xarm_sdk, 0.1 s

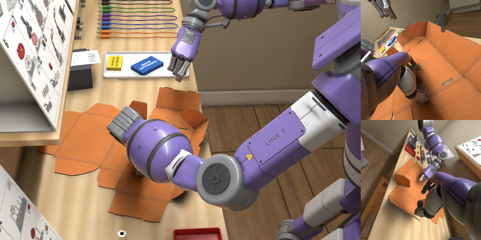R 458 -188 112, 21 14 -97, -3 99 14, 12, tips 17 28 107, 17 67 108, 7 44 70, -10 40 66. L 478 55 -2, 2 3 -100, -1 100 3, 30, tips 16 -17 106, 16 -81 105, 6 -44 74, -10 -40 66. Base. Camera 176 978 909, 18 -76 -62, -97 -26 4
right.set_servo_cartesian([457.5, -187.6, 111.8, 171.8, 11.9, 179.8])
right.set_gripper_position(109)
right.move_thumb(17.1, 27.8, 106.8)
right.move_index(17.2, 66.7, 108.0)
right.move_middle(6.6, 43.7, 70.2)
right.move_ring(-9.9, 40.4, 65.5)
left.set_servo_cartesian([477.7, 55.4, -2.3, 178.1, 1.0, -179.5])
left.set_gripper_position(266)
left.move_thumb(16.1, -17.4, 106.3)
left.move_index(15.8, -81.2, 105.0)
left.move_middle(6.1, -43.6, 73.9)
left.move_ring(-10.0, -40.4, 65.9)
base.move(0.0, 0.0, 0.0)

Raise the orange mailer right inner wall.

right.set_servo_cartesian([462.3, -212.9, 76.6, 163.1, 11.5, 177.8])
right.set_gripper_position(117)
right.move_thumb(17.2, 27.0, 107.0)
right.move_index(16.8, 66.5, 108.0)
right.move_middle(6.6, 43.7, 74.1)
right.move_ring(-9.9, 40.5, 65.4)
left.set_servo_cartesian([471.7, 64.2, -27.4, 176.3, -0.2, -179.9])
left.set_gripper_position(275)
left.move_thumb(15.8, -15.8, 106.7)
left.move_index(15.4, -80.6, 109.7)
left.move_middle(6.1, -43.5, 73.3)
left.move_ring(-10.0, -40.4, 66.7)
base.move(0.1, 0.1, 0.0)
